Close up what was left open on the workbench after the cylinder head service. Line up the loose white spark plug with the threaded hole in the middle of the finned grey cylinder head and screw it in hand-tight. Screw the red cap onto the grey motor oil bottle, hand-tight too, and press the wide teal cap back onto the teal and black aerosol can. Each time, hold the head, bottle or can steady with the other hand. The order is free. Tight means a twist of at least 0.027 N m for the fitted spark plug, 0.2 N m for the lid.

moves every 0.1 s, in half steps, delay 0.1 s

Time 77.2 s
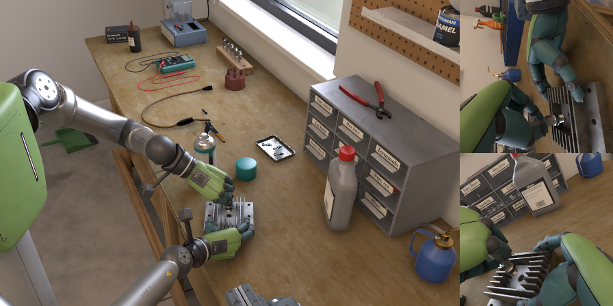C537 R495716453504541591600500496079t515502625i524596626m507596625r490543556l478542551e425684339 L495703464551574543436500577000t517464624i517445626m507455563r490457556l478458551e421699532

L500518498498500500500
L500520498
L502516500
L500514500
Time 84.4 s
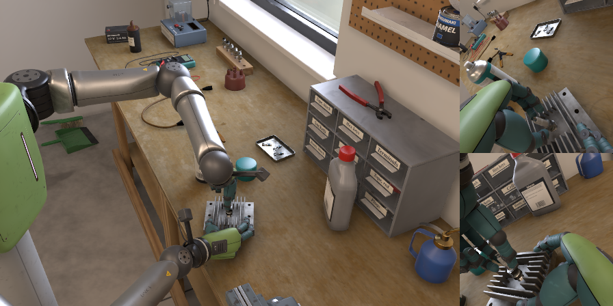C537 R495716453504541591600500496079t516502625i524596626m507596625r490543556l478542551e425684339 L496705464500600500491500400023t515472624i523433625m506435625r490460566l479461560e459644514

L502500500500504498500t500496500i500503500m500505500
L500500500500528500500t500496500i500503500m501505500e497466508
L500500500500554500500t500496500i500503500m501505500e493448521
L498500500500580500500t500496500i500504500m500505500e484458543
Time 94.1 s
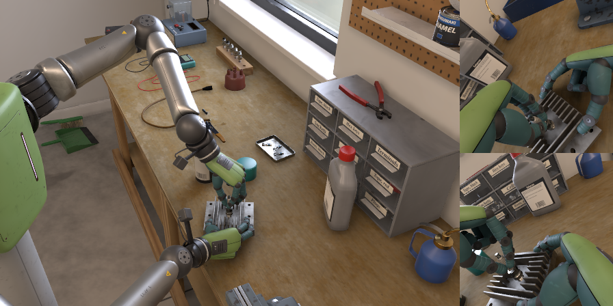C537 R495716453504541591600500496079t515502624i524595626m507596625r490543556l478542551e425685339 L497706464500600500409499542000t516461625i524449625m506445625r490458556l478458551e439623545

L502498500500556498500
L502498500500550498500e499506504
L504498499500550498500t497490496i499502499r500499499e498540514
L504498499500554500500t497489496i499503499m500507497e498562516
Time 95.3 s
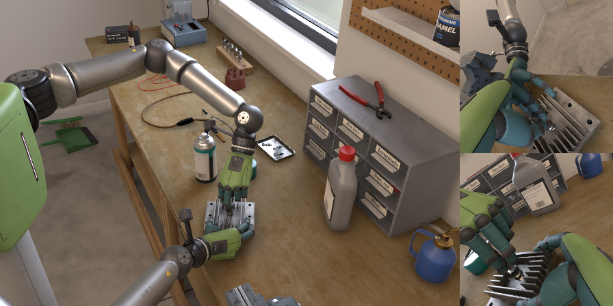C537 R495716453504541591600500496079t515502625i523596626m507596625r490543556l478542551e425685339 L497706465501600500544500590000t516461624i524449625m507445626r490457556l478458550e448638537

L500498498502608502500e547504408
L500498498502594502500e537500420
L500498500502574502500e524498440
L500498500502540500500
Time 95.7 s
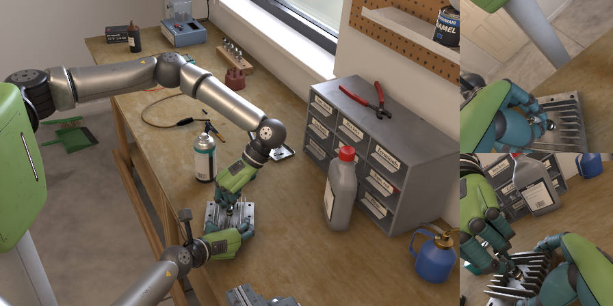C537 R495716453504541591600500496079t516502625i523596626m507596625r490543556l478542551e424685339 L497706464500600499594500533000t516461624i524449625m507445626r490457556l478458550e458639519

Lt496489496i499503499m499507496
hold
hold
Lt497493498i499502500m500505498
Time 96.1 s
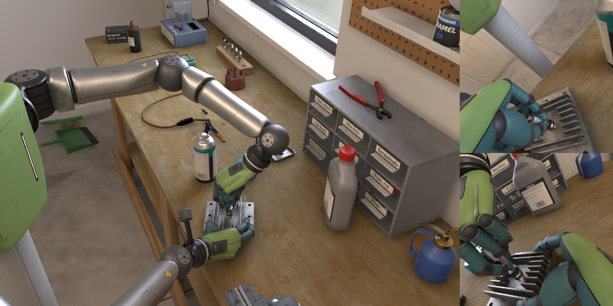C537 R495716453504541591600500496079t515502625i523596626m507596625r490543556l478542551e425684339 L497706464500600499599500516000t516461624i524448625m506445625r490457556l478458550e459639515

Lt500498500i500501500m500501500
Lt500501500i500499500m500499500
L498500500502494500500t500501500i500498500m500499500
L498500500502468500500t500502500i500497500m500498500
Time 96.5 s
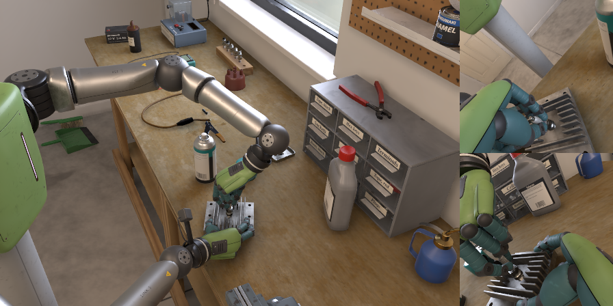C537 R495716453504541591600500496079t516502625i523596626m507596625r490543556l478542551e425684339 L497706464500600499599500516002t516462625i524448626m506444626r490457556l478458550e459639515

L498500500502438502500t500502500i500497500m500497500
L498500500500414502500t499506499i501490500m500494499r500501502l500501501e471500567
L500500500500398500500i501488500r500502506l501502505e457492583
L500500502500392500500t499504500i499492500m500497500r500501504l500501504e448490590
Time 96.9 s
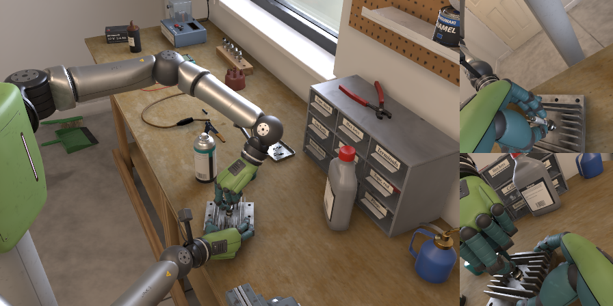C537 R495716453504541591600500496079t515502625i523596626m507596625r490543556l478542551e425684339 L497706464500600500577500563012t516467624i525441626m506439625r490458557l478459551e456640524

L498500502500390500500t499501501i499499500r500503504l501502504e442488587
L498500500498394500500r500501505l500501504e442482577
L498500500498398498500l501501504e446474562
L498500500500410498500e460464544
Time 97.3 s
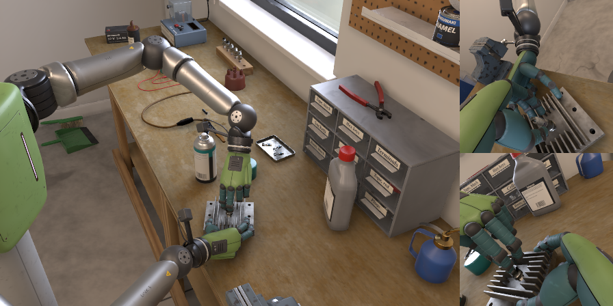C537 R495716453503541591600500496079t516502625i523596626m507596625r490543556l478542551e425684339 L497706464500600501507500600017t515469625i524437626m506437625r490460563l478461557e444637542

L498500500500428500500r500500502e475458522
L500500500500436500500r500500501l500500501e485456508
L500500500500440500500e492454501
L498500500498444500500e494468499
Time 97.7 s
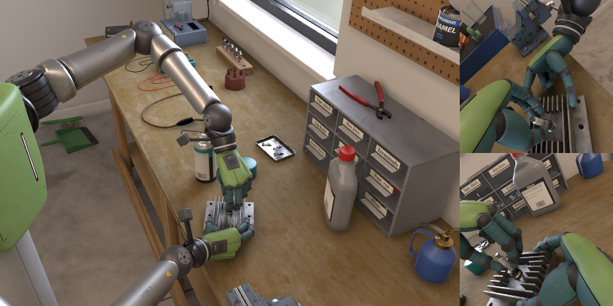C537 R495716453504541591600500496079t516502625i523596626m507596625r490543556l478542551e425684339 L497706465500600501453499588016t515469625i524437626m506437625r490460566l479461559e438628548

L498500498498446500500e495498505
L498500498500446500500e497524508
Rt499511500i500494501 L500500500502440502500e501542508
L502500502502426500500e508558501
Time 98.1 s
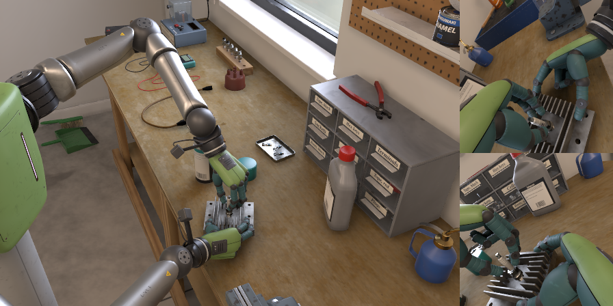C537 R495716453504541591600500496079t516502625i523596626m507596625r490543556l478542551e425685339 L496706464500600500422500562016t515469625i524437626m506437625r490460566l479461559e437627549

L504500501500414498500e522550485
L504500499500400498500e541528460
L504500499500394500500e556512437
L502500500500392500500e561510422
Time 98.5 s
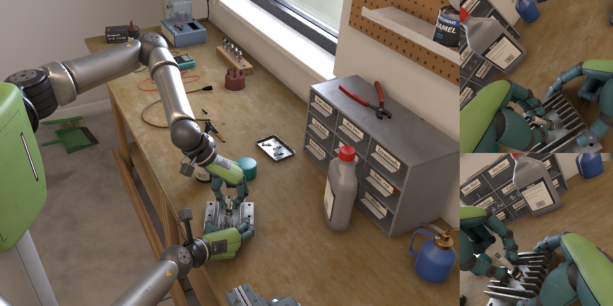C537 R495716453504541591600500496079t515502624i524596626m507596625r490543556l478542551e425684339 L497706465500600500400500509016t515469625i524438626m506437625r490460566l479461559e441636545

L500502500502388502500e562504412
L502500500502390502500e556502409
L502500500502390502500e548508412
L500502500502392502500e538488414
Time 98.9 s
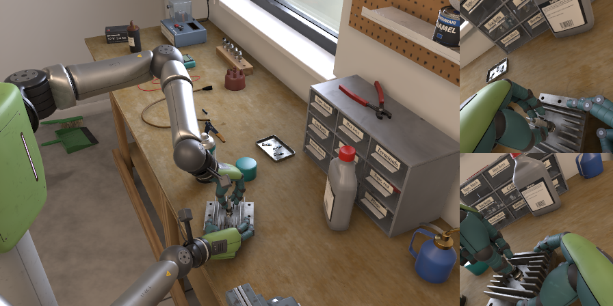C537 R495716453504541591600500496079t515502624i524596626m507596625r490543556l478542551e425684339 L497706464501600499433500426016t515469625i524438626m506437625r490460566l479461559e454638528

L500502498503392504500e532456415
L500498498500402502500e523444424
L500498500500418502500e514456443
L502498502500450502500e507478467
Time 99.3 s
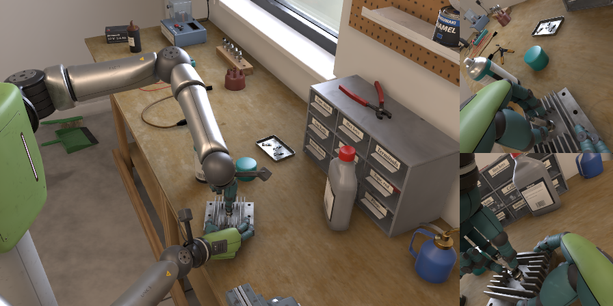C537 R495716453504541591600500496079t515502624i524596626m507596625r490543556l478542551e425684339 L497706464501600500502500400016t515469625i524438626m506437625r490460566l479461559e460631511

hold
L500500500500498500500
hold
Lt500496500i500503500m500503500
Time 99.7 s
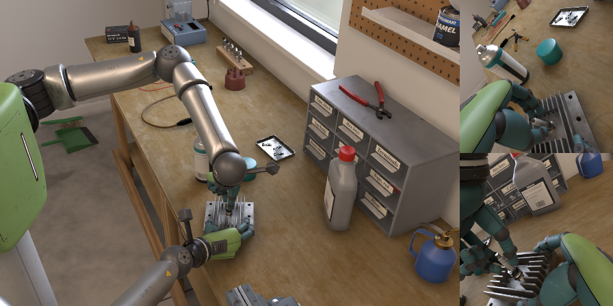C537 R495716453504541591600500496079t515502624i524596626m507596625r490543556l478542551e425684339 L497706464500600500517500402016t515469625i524438626m506437625r490460566l479461559e461629507

Lt500493500i500506500m500505500
Lm500506500
Li500506500m500506500
Rt501511501m498495500 Lt500499499i500506500m500506500
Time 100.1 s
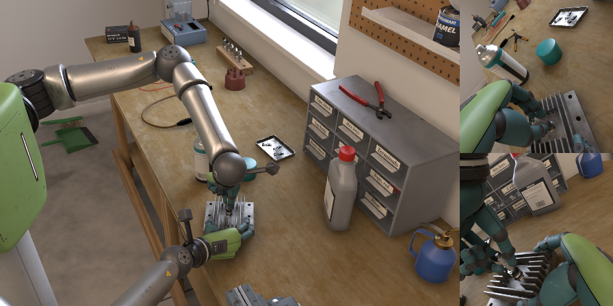C537 R495716453504541591600500496079t515502624i524596626m507596625r490543556l478542551e425684339 L497706464500600500517500401007t515464625i524443626m506442626r490460566l479461559e461629507

Li500506500m500506500
Lt500492498i499502499m500502499
Lt501486496i499502498m500503497r500499498l500499498
L500500500500504500500t501487497m500502498r500500497l501500497
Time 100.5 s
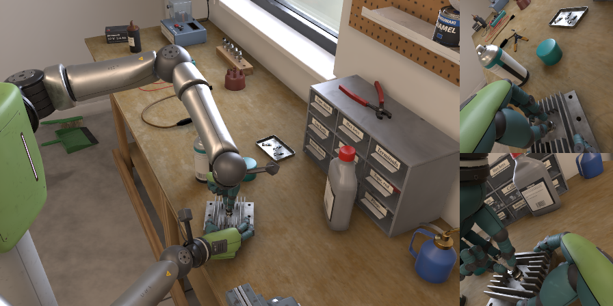C537 R495716453504541591600500496079t515502625i524596626m506596625r490543556l478542551e425684339 L497706464500600500517500401003t515464625i524448626m506445626r490460566l479461559e461629507

L500500502500528500500t501488497m500504498r500500497l501499497
L500500502500558500500t501488496i499503498m499505497r500500497l501499498
L500500502500586500500t501487496m499506497r500500497l501500498e487474534
L500500502500604500500t501486495i499504498r500500497l500500498e479468550
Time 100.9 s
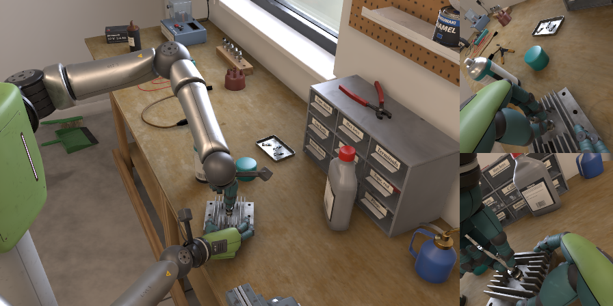C537 R495716453504541591600499496079t516502625i524596626m506596625r490543556l478542551e425685339 L497706464500600500487500401001t515462625i524447624m506445625r490460562l479460556e461627509

L498500502500608500500t500486495i499504499m500506497r500500497l500500498e473472563
L498500502500608500500l500500498e466478574
L498500502500610498500r500499497l500499498e458484585
L498500500498612498500e448510599
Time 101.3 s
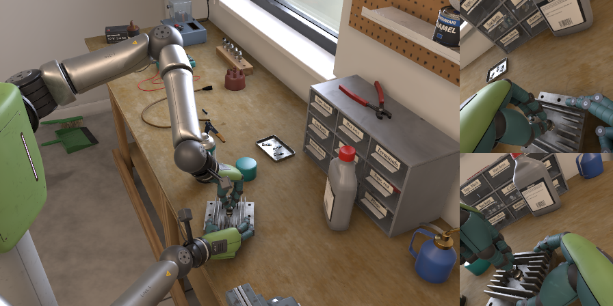C537 R495716453504541591600499496079t516502625i524596626m506596625r490543556l478542551e425685339 L497706464500600500419500442000t516461625i524447625m506445625r490460559l479460553e455621521

L500500500498610500500e442522599
L500500500500610500500t498487496r499499499l500499499e442514585
L500498500500600498500e450500562
L500500500498588498500e463490540
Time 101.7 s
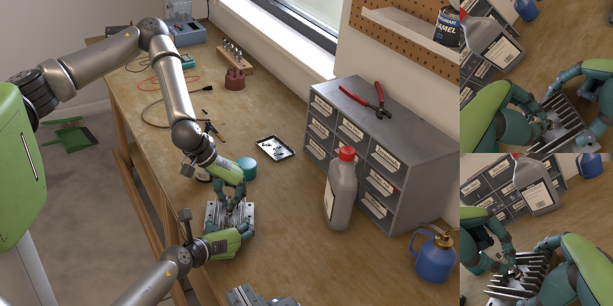C537 R495716453504541591600499496079t516502625i524596626m506596625r490543556l478542551e424685339 L497706464499600501402499519000t516461625i524447625m506445625r490459557l478459552e444623540

L500500500498578500500r500499499l500500499
L500500500498566500500
Rt499511500m499495500 L500500500498554498500
L502498500500548498500e499506504
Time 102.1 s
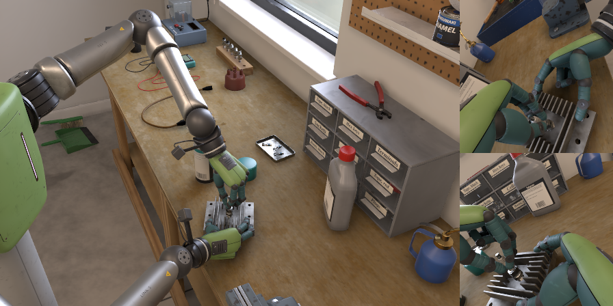C537 R495716453504541591600499496079t516502625i524596626m506596625r490543556l478542551e424685339 L497706464499600500426499567000t516461625i524447625m506444625r490458556l478458551e438620545

L502498500500548498500e498534512
L502500500500552500500e498560516
L502500500500558500500e503566510
L502498500500564500500
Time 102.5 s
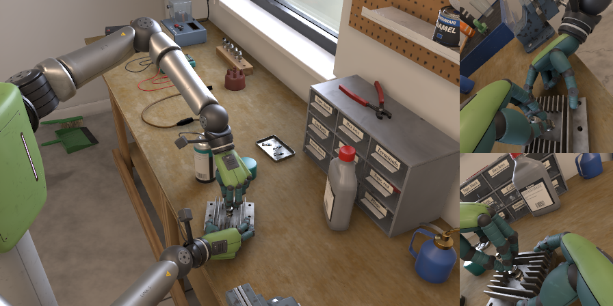C537 R495716453504541591600499496079t515502624i524596626m507596625r490543556l478542551e424685339 L497706464500600501456499590000t516461625i524447625m506444625r490458556l478458551e438626547

L502498500500572500500t498487495i499503499r500499500
L502498500500586500500
L500498500500600500500e547526447
L500498498500608500500e556518427
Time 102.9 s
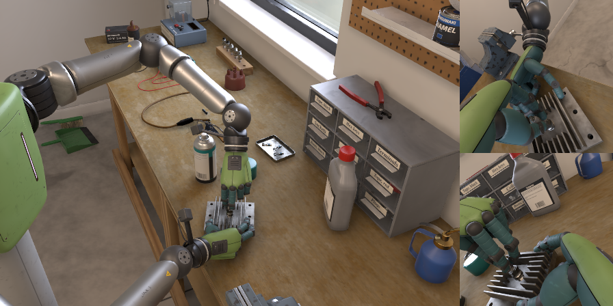C537 R495716453504541591600500496079t515502624i524596626m507596625r490543556l478542551e424685339 L497706465500600501503499600001t516461625i524447625m506444625r490457556l478458551e442636544

L500498498500612500500e558514415
L500498498500612500500e555508407
L500498498502608502500e547502408
L500498498502594502500e537500420
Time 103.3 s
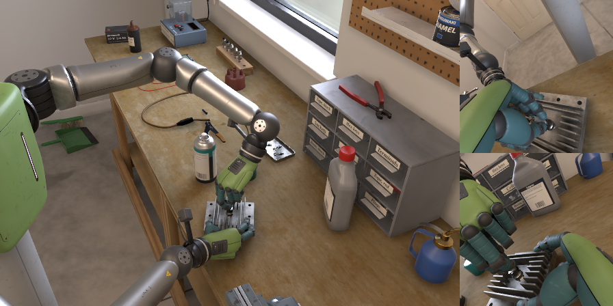C537 R495716453504541591600500496079t515502624i524596626m507596625r490543556l478542551e424685339 L497706464501600499582500558001t516461625i524447625m506444625r490457556l478458551e454639527

L500498500502578502500t497488496m499508496e525498438
L498498500502544500500
hold
Lt501486495i499505498m500506497
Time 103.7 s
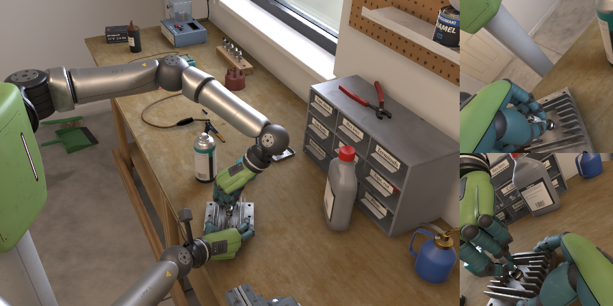C537 R495716453504541591600500496079t515502624i524596626m507596625r490543556l478542551e425684339 L497706464500600498599500516000t515461625i524447625m506445625r490457556l478458551e459639515

hold
Lt501487495i499504498m500505497
Lt500493497i499500499m500502498r500501502l500501501
L500500500t499502499i500495500m501497499r500502506l500501503
Lt499507500i501492501m501494500r500501506l501502505
